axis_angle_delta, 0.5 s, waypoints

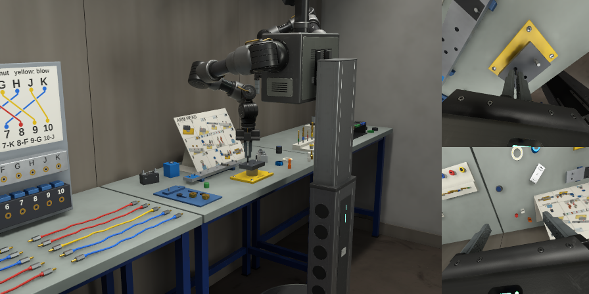R 487 -404 362, 0 0 -100, 0 100 0, 110. L 300 21 108, 0 0 -100, -87 -50 0, 7. Base. Camera -866 1745 613, 59 -77 -22, -79 -61 -1

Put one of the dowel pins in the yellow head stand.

right position: 0.0 -0.1 0.0; rotation: 0.76 -0.57 -0.31 0.1
left position: 0.1 -0.1 -1.0; rotation: 0.08 0.00 -1.00 0.5; gripper: 0.0
base: 0.0 0.0 0.0
